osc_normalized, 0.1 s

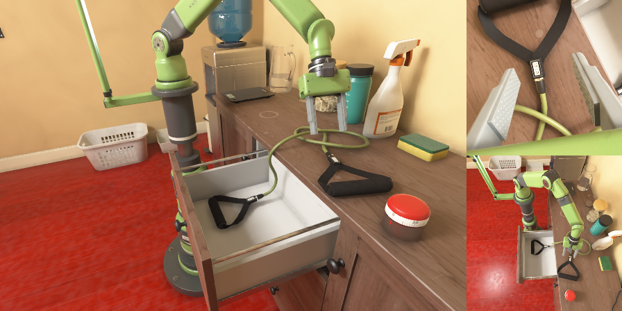R 483 291 317, 45 -9 -89, -25 -97 -3, 61. Camera 931 -105 578, -83 27 -49, 34 94 -6

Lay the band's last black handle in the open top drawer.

[0.014, 0.035, 0.006, 0.001, -0.017, -0.008, -0.17]
